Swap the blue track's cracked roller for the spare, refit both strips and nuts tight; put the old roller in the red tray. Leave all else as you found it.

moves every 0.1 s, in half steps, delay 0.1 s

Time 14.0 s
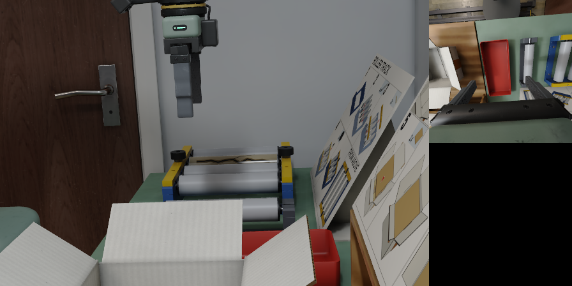C512 R487535484500600500509500600110e401455503

hold
R498506518500510500500
R496514547500524500500
R490522577500538500500
R489528599500550500500
R488532612500558500500
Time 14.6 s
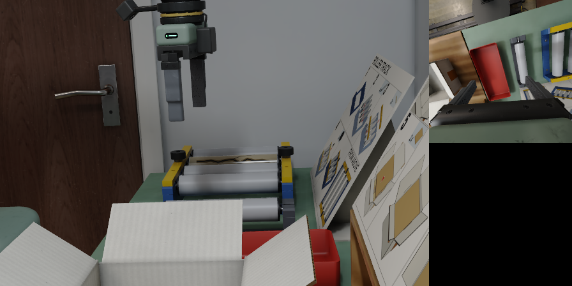C512 R485539497500600500531500595110e399455504

R488534616500560500500
R488534616500560500500
R488534618502560501500
R488534618503560499500
R488534616501560498500
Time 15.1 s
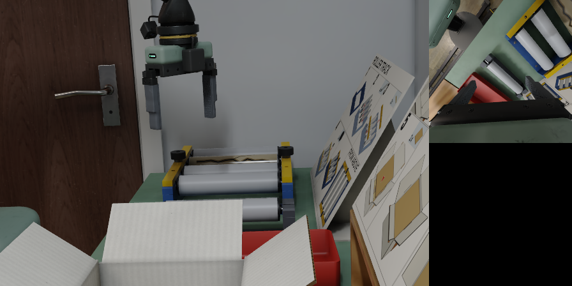C512 R482548529500600500578500563110e400455509

R488534616500560500500
R488534616502562501500
R486534617502562501500
R488534618501560498500
R488534616501560498500
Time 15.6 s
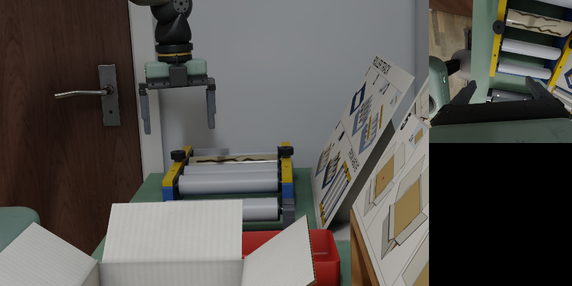C512 R478558562500600500600500510110e410458516

R488532612502560501500
R490528598502550501500
R493522575501538498500
R494512544501524498500
R499504516
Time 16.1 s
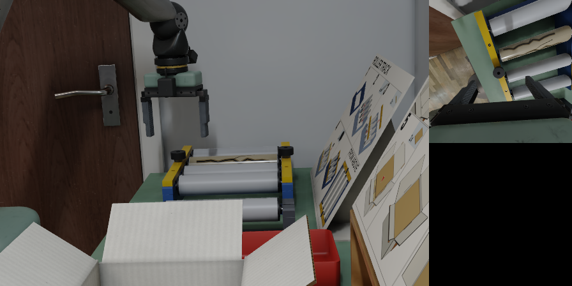C512 R475566588500600500594500465110e420464530

R499502502502502501500
R500500500
R500500500500500500460
R501514498500500500460
R499536497500500500460
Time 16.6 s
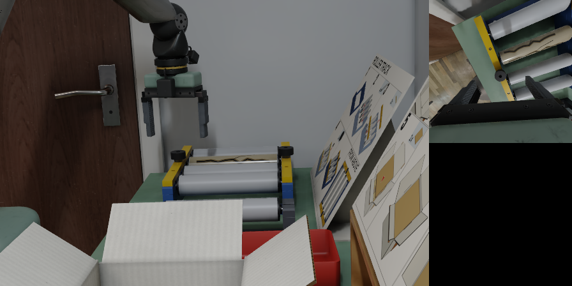C512 R475566589500600500593500462095e420464531

R498548499500500500466
R497548501
R498538499
R500524500
R502510501
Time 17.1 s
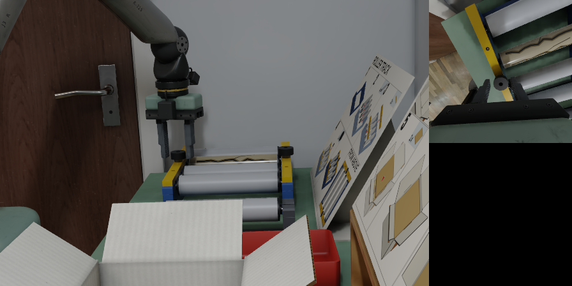C512 R475578588500600500593500462045e424467534

hold
R501500498
R500500500500500500460
R500500500500500500460
R500500500500500500460
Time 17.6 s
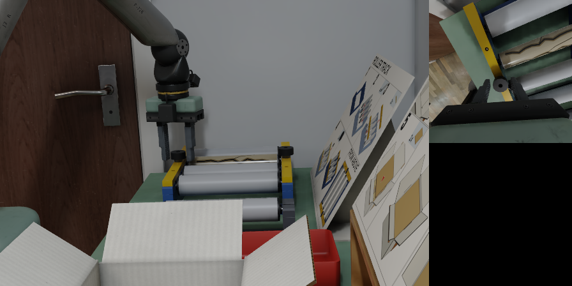C512 R475578589500600500593500462032e424467535

R498500499500500500490
R498500499500500500490
R498500499500500500490
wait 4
R498500499500450500500
R498500499500400500500e519504479
R498500499500384500500
R498500499500384500500
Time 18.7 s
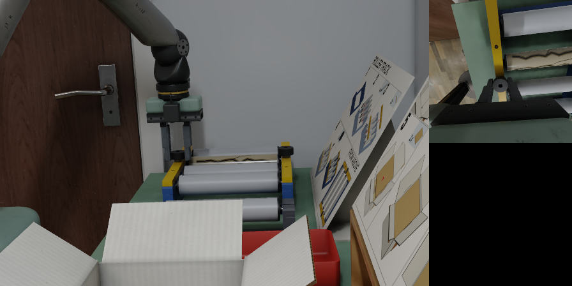C512 R475578589500600500600500498030e426468533

R498500499500382500500
R498498499500382500500e525506474
R498498499500382500500
R498498499500382500500
R498498499500382500500
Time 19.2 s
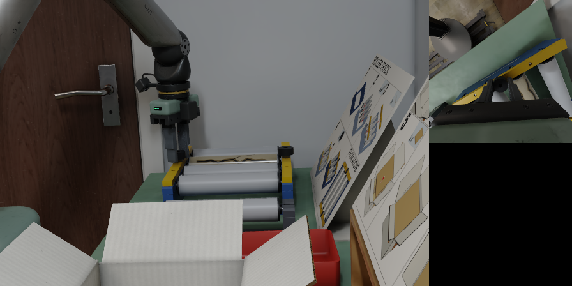C512 R475578589500600500546500589030e433469526

R498498499500382500500e526512471
R498498499500382500500
R498498499500382500500
R499498497500382500500e529518469
R499498497500382500500
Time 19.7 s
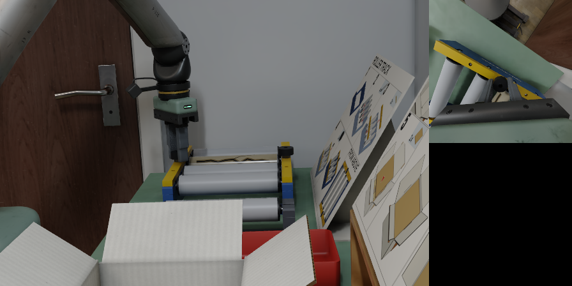C512 R475578589500600500440500580030e440473520

R499496497500382500500
R499496497500382500500e534526467
R499496497500382500500
R499496497500384500500
R499496497500384500500e535534469
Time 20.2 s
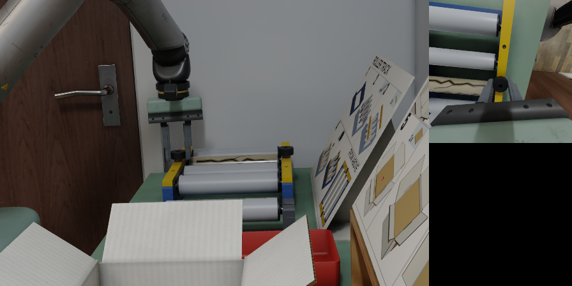C512 R475578589500600500402500481030e449480512

R499496497500382500500
R499496497500382500500
R499496497500382500500e533540475
R499494497500382500500
R499494497500392500500
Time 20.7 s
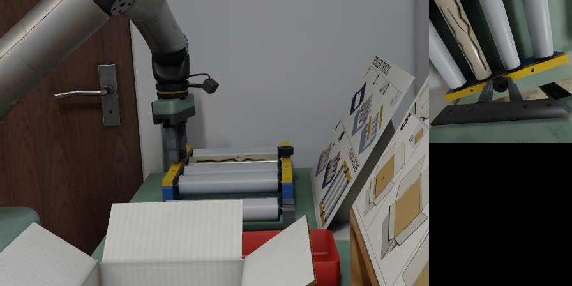C512 R475578589500600500474500403030e458490505

R501494498500432500500
hold
R501494498500496500500
hold
R501494498500500500512
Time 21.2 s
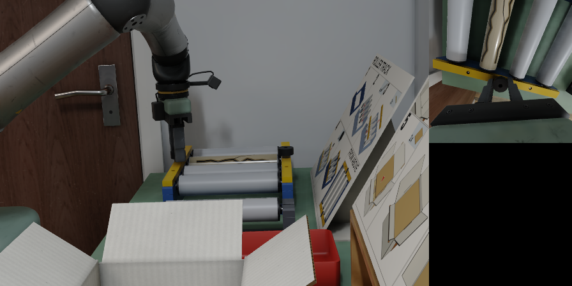C512 R475578589500600500525500403030e462495502

hold
hold
R499500502
R499500502500508500500e502504501
R500500500500548500500e492490506
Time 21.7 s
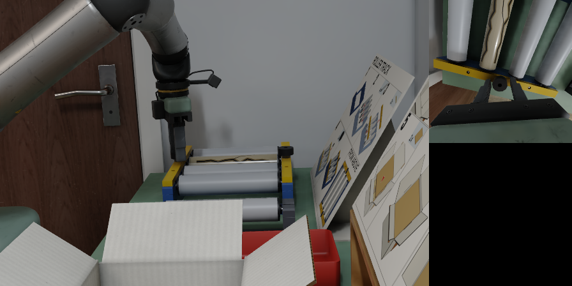C512 R475577588500600500525500403042e462495502

R500500500500592500500
R498500499500612500500
R500500500500616500500e470460522
R500500500500616500500
R500500500500616500500
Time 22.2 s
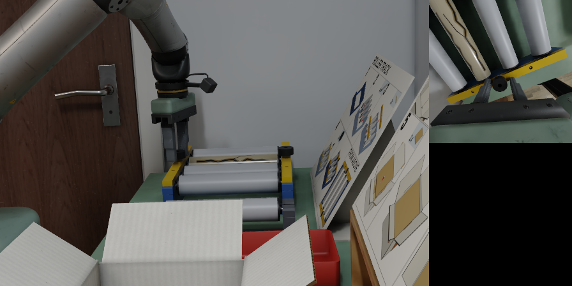C512 R475578588500600500447500415042e456487506

R500500500500616500500e467468525
R500500500500616500500
R500500500500616500500
R500500500500614500500
R500500500500614500500e473478525
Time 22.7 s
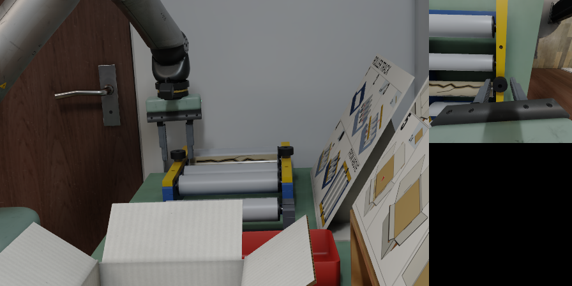C512 R475578588500600500401500511042e446477514

R500500500500616500500
R500500500500616500500
R500500500500616500500
R500500500500616500500
R500500500500614500500e476488522
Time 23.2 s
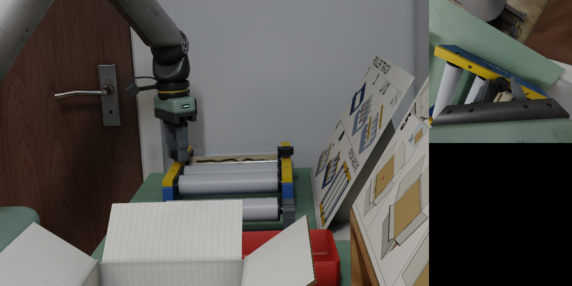C512 R475578588500600500466500594042e438472521

R500500500500616500500
R500500500500616500500
R499500502500614500500
R500500500501614498500
R501500498501616498500e480494517
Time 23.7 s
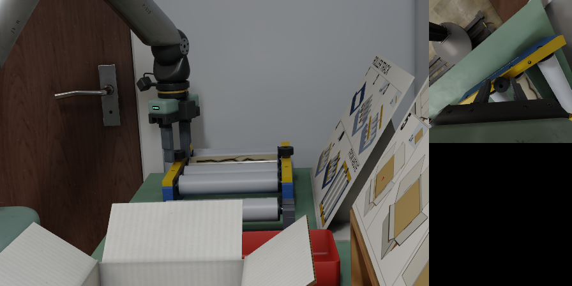C512 R475578589499600500569501572042e431469528

R500502500500616500500
R502502501500616500500
R499500502500608500460
R500498500500566500460
R498500499500522500470
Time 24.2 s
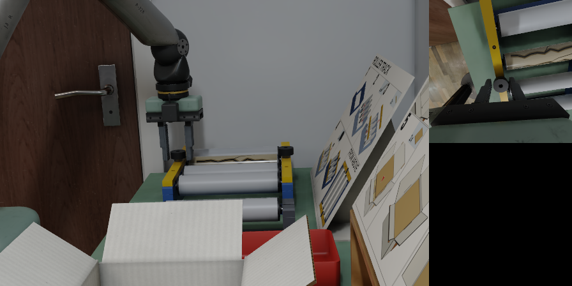C512 R475578589500600500596500471030e425467534

hold
R498500499500490500500
R498500499500448500500
R498500499500406500500
R498498499500386500500
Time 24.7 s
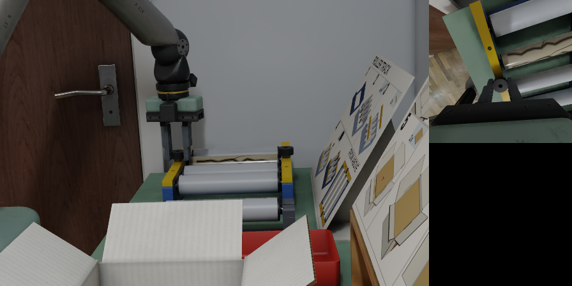C512 R475578589500600500598500478030e425467534

R498498499500382500500e524506472
R498498499500382500500
R498498499500382500500
R498498499500382500500
R498498499500382500500
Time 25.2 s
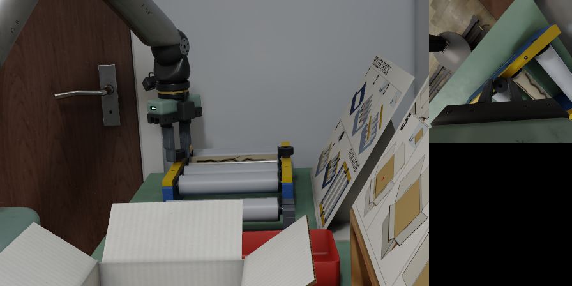C512 R475578589500600500564500577030e431469528

R498498499500382500500e528510471
R498498499500382500500
R498498499500382500500
R499496497500382500500
R499496497500382500500e531520468
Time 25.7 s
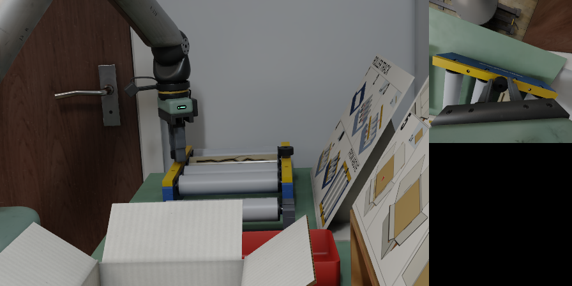C512 R475578589500600500460500591030e438472521

R499496497500382500500
R499496497500382500500
R499496497500382500500
R499496497500382500500e535530469
R499496497500382500500
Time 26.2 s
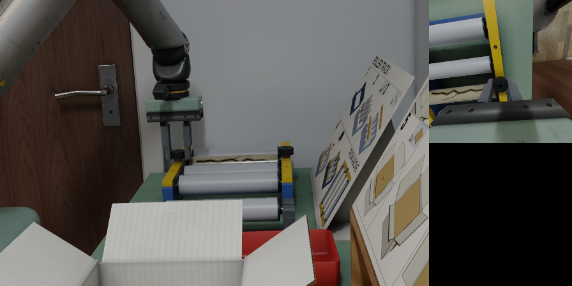C512 R475578589500600500400500504030e447478513

R499496497500382500500
R499494497500382500500e536538472
R499494497500382500500
R499494497500382500500
R499494497500382500500e533542477
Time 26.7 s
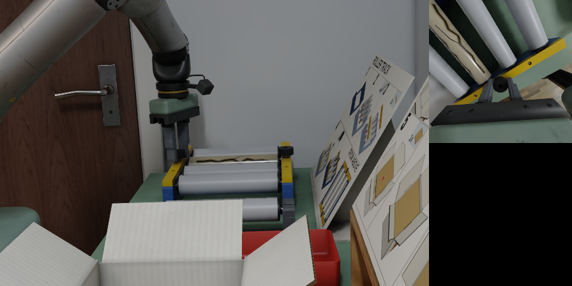C512 R475578589500600500453500412030e456488506

R499494497500390500500
R499494497500432500500
R499494497500476500500
hold
hold
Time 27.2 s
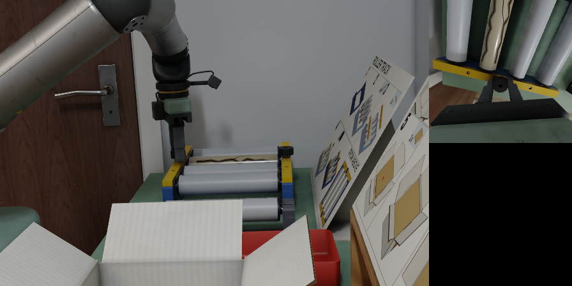C512 R475578589500600500525500403030e462495502

R499494497500498500512
hold
hold
hold
R500500500500508500500
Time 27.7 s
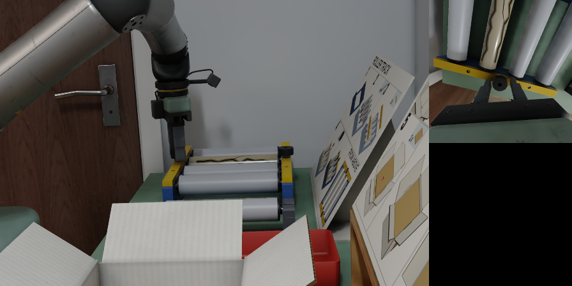C512 R475577588500600500526500403042e462495502

R500500500500550500500
R499500502500594500500e479470514
R499500502500612500500
R502500501500616500500
R500498500500616500500
